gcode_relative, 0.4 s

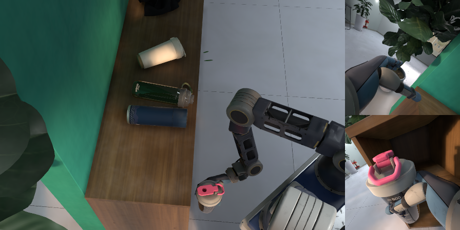R 468 191 459, -39 84 -38, 90 43 0, 77, tips 12 -6 104, 17 86 105, 3 82 106, -10 81 102. L 315 477 860, 99 -10 -14, -10 -100 1, 81, tips 13 10 103, 18 -89 104, 3 -89 105, -11 -90 102. Camera 174 586 1845, 42 -33 -85, -64 -77 -2

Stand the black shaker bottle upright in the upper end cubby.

T1 G91 G1 X27.7 Y29.9 Z3.5 A-0.2 B-0.3 C-0.5 S61.7
T1 M100 (index) 0.0 1.4 0.4
T1 M100 (middle) -0.1 0.0 1.0
